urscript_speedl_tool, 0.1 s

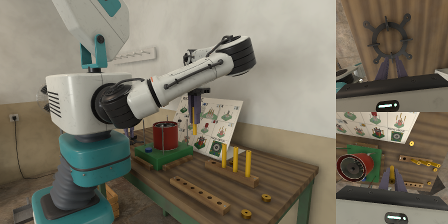R 107 192 810, 1 100 0, 64 0 -77, 16. L -238 344 1110, 0 100 0, 76 0 65, 24. Base. Camera 398, -1 18 98, 100 3 0

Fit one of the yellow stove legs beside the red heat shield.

speedl(in_tool([-0.086, -0.206, -0.074, 0.00, 0.00, 0.00]), a=5) # right
rq_move(254) # right
speedl(in_tool([0.000, 0.000, 0.000, 0.00, 0.00, 0.00]), a=5) # left
rq_move(208) # left
set_base([0.000, 0.000, 0.00])
